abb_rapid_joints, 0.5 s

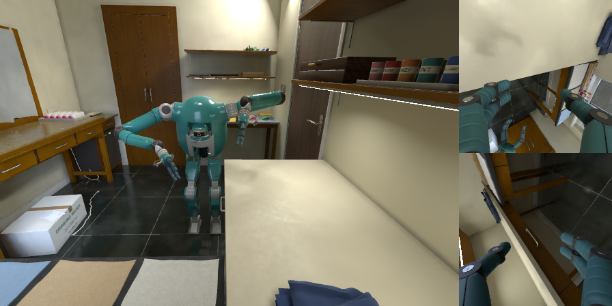R joints 54 69 -52 128 17 -34 -110, 511 -99 817, 65 59 -48, -54 -9 -84, 80, tips 0 -49 145, 12 48 147, -12 48 147. L joints 128 102 -89 133 85 -61 -119, 493 258 1006, 55 -16 -82, 83 0 56, 79, tips 0 49 146, 12 -48 147, -12 -48 147. Torso joints 398. Base. Camera 1572 162 1347, -93 3 -36, 3 100 1
T_ROB_R: MoveAbsJ [54.2,68.8,-51.9,128.1,16.8,-34.4,-110.0], vmax, fine, tool0;
T_ROB_R: g_MoveTo 79.9;
T_ROB_R: Set_thumb [0.0,-49.1,145.5];
T_ROB_R: Set_index [11.5,48.0,146.7];
T_ROB_R: Set_middle [-11.5,47.9,146.5];
T_ROB_L: MoveAbsJ [127.5,102.5,-88.9,133.0,84.6,-61.2,-119.3], vmax, fine, tool0;
T_ROB_L: g_MoveTo 79.5;
T_ROB_L: Set_thumb [0.0,48.7,145.6];
T_ROB_L: Set_index [11.5,-47.9,146.5];
T_ROB_L: Set_middle [-11.5,-47.8,146.9];
Set_torso [397.6];
Set_base [0.0,0.0,0.0];

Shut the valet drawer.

Stop;
